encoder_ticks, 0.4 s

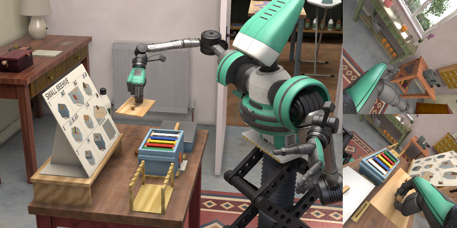R joints 48 107 -42 98 136 -70 -71, 399 -462 215, 3 -3 -100, 51 86 -1, 9, tips 16 33 124, 24 57 126, 6 58 125, -10 43 56, -22 42 51. L joints 1 24 65 143 36 -88 108, 356 537 334, 98 -5 -17, 2 -92 39, 96, tips 15 12 123, 21 -106 124, 4 -106 125, -13 -107 122, -28 -104 102. Torso joints 223. Base. Camera 1140 1511 952, -39 -85 -36, -91 41 0
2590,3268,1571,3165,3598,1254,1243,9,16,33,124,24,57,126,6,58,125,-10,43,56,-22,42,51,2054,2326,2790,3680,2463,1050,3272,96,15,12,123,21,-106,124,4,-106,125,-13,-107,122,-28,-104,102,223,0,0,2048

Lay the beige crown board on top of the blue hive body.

2591,3301,1583,3379,3574,1376,1376,0,17,46,120,22,50,123,5,52,122,-10,44,55,-21,41,51,2054,2325,2790,3680,2463,1050,3271,96,15,12,123,21,-106,124,4,-106,125,-13,-107,122,-28,-104,102,223,0,0,2048
